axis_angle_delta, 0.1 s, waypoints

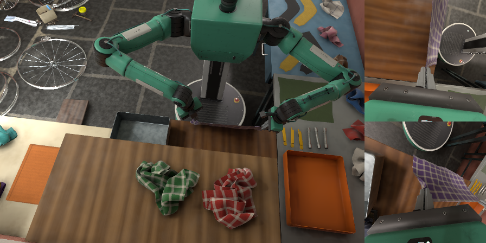R 491 -89 184, -5 31 -95, -54 79 29, 1. L 487 250 164, -5 -25 -97, -100 0 6, 2. Base. Camera 1091 -61 1277, -46 -7 -88, -14 99 -1

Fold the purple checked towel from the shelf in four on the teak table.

right position: 5.2 0.0 -0.3; rotation: 0.15 -0.97 -0.19 0.4; gripper: 0.1
left position: 5.2 0.1 -0.3; rotation: 0.22 -0.94 0.25 0.5; gripper: 0.1
base: 0.0 0.1 0.0
